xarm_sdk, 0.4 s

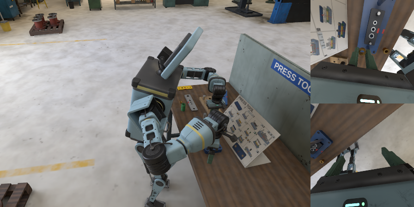R 345 -349 316, 0 0 -100, 0 -100 0, 110. L 373 111 181, 0 0 -100, -93 -36 0, 21. Base. Camera 244 -1033 1087, -20 78 -60, 97 25 0
right.set_servo_cartesian([344.8, -348.6, 315.6, -179.8, -0.2, 0.0])
right.set_gripper_position(850)
left.set_servo_cartesian([373.4, 110.9, 181.1, -179.9, 0.0, -69.0])
left.set_gripper_position(160)
base.move(0.0, 0.0, 0.0)

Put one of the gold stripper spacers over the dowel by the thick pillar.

right.set_servo_cartesian([344.9, -350.1, 315.3, -179.7, -0.2, 0.0])
left.set_servo_cartesian([373.7, 110.0, 180.9, -179.9, 0.1, -68.9])
left.set_gripper_position(2)
base.move(-1.2, -38.1, 5.7)
